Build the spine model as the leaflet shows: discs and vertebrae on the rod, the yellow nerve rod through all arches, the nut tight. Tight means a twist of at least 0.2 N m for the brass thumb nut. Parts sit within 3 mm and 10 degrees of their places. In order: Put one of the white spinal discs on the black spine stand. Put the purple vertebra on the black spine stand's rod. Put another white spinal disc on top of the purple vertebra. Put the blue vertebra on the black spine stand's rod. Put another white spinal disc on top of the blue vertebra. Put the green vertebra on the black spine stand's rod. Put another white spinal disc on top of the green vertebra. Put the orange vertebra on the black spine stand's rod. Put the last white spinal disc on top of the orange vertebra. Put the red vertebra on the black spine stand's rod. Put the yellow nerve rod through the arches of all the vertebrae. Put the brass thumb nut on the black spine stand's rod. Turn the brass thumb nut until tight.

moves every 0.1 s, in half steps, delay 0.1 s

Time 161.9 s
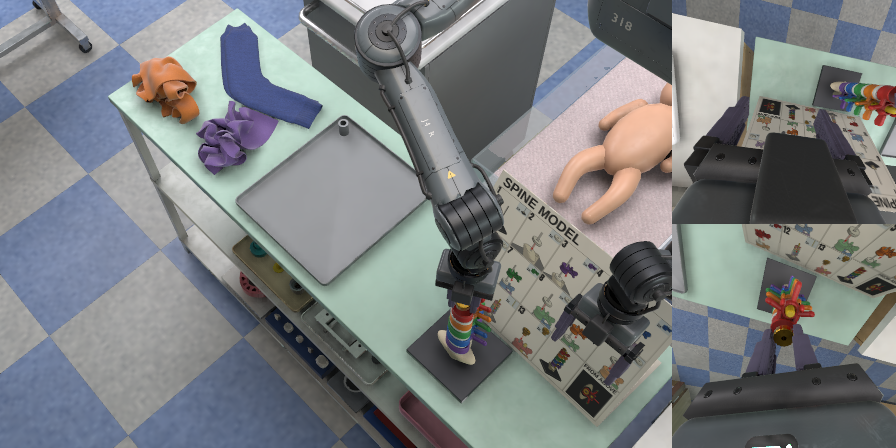C559 R534813397500600500595500467027e504718459 L579806368478596480432500573094e663782423

hold
hold
R502502502500494500500
R502502502500458500500e501484490
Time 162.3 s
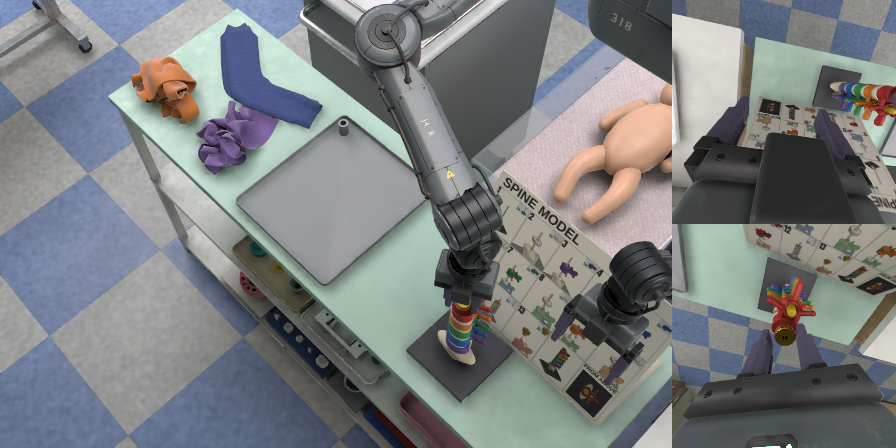C559 R533813397500600500595500468035e504718459 L578806368478596480432500573094e663782423

R502500500500420500500
R500498498500404500500
R500498500500408500481
R500498500500442500500
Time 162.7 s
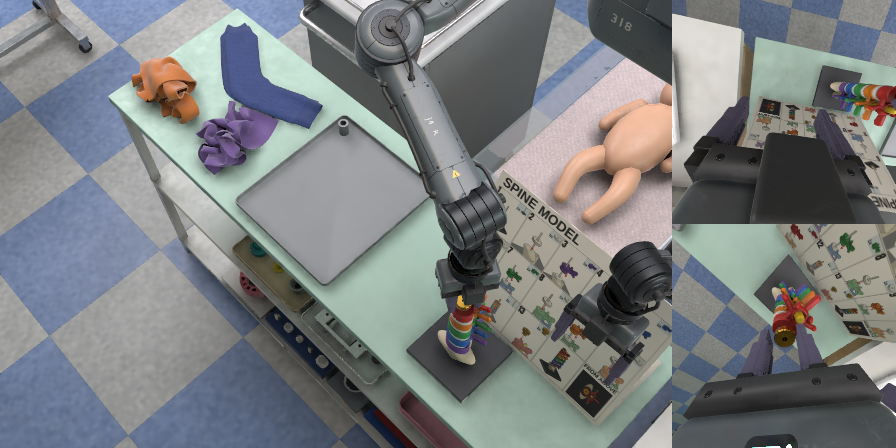C559 R534813397500600500595500533027e504712457 L579806368479596480432500573094e663782423

hold
R498500500500496500500
R498500500500506500500
R498500500500542500500
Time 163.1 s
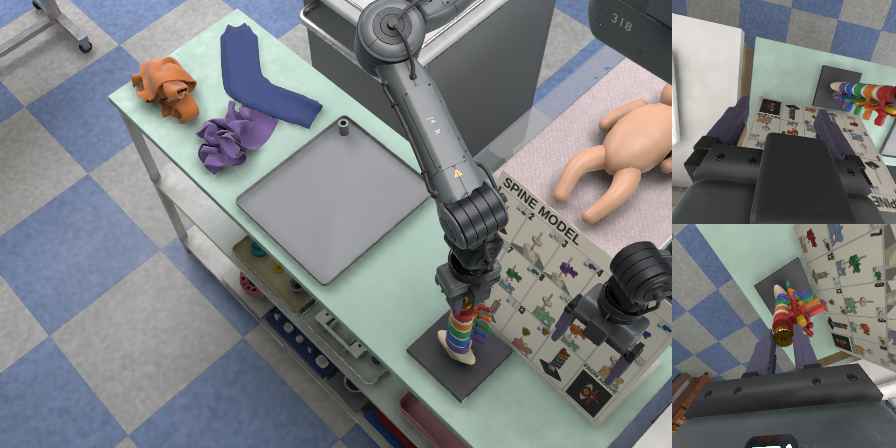C559 R534813397500600500591500540027e504712456 L579806368478596480432500573094e663782423

R498500500500580500500e500518504
R498500498500598500500
R498500498500594500500
R498500498500560500500
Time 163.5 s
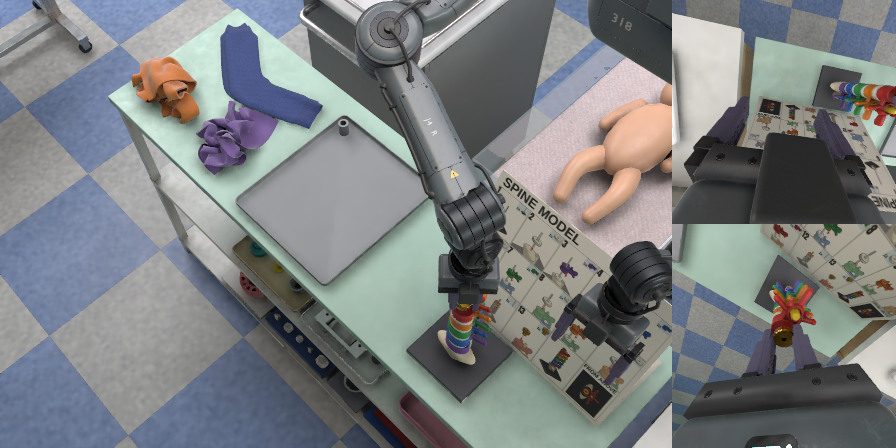C559 R534813397500600500599500485027e504715458 L579806368478596480432500573094e663782423

R498500500500524500500
hold
hold
R498500500500502500515
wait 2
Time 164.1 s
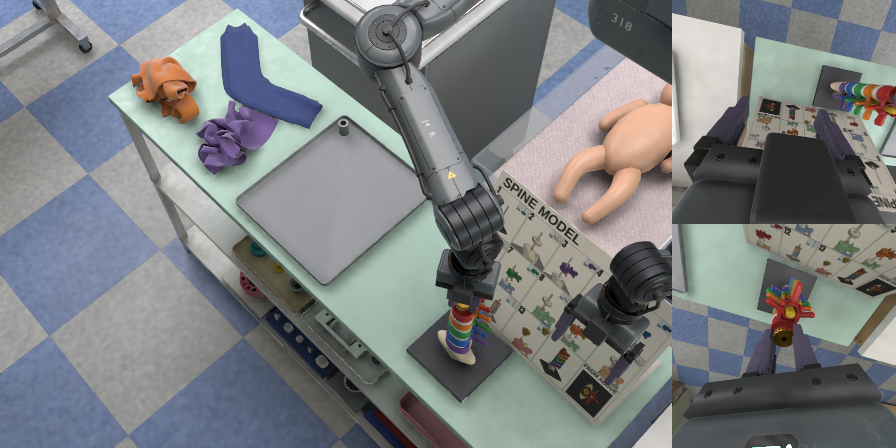C559 R534813397500600500595500468027e504718459 L579806368479596480432500573094e663782423

hold
hold
R502500500
R502498500
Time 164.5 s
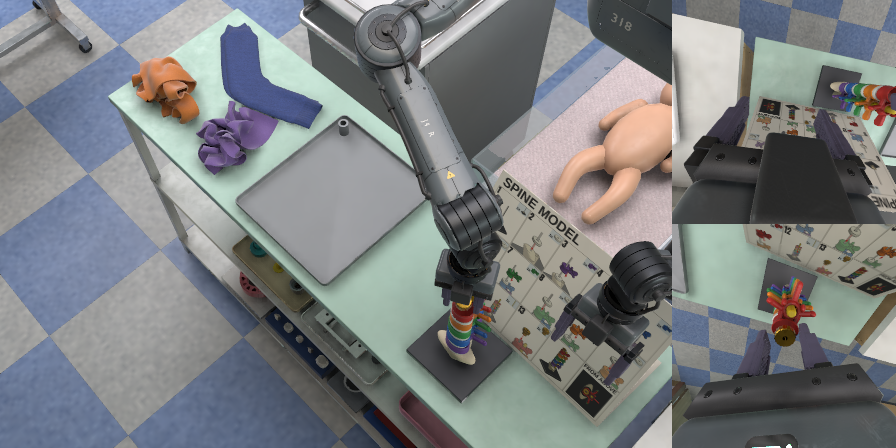C559 R533813397500600500594500467042e504718459 L578806368478596480432500573094e663782423

R500490500e498484496
R498478504e492470500
R493458514e484454507
R488446527e477442517
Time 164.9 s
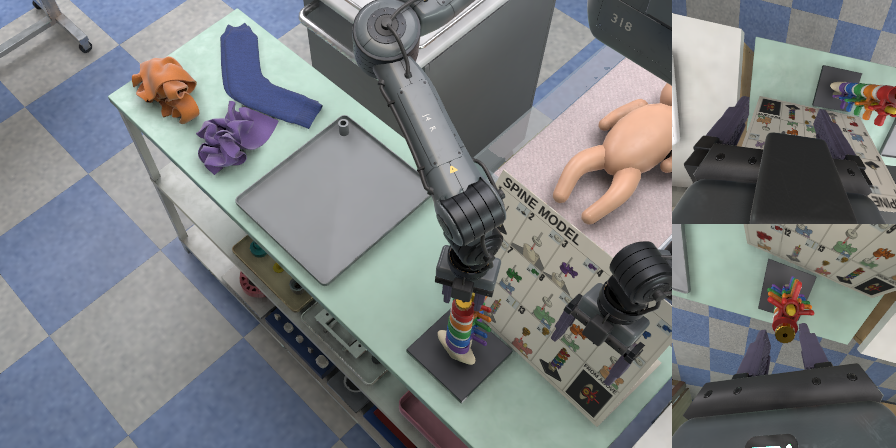C559 R533810398500600500594500467042e504714459 L578806368478596480432500573094e663782423

R482440537e472436530
R478442543e470448540
R482456537e478454533
R489472525e487460519
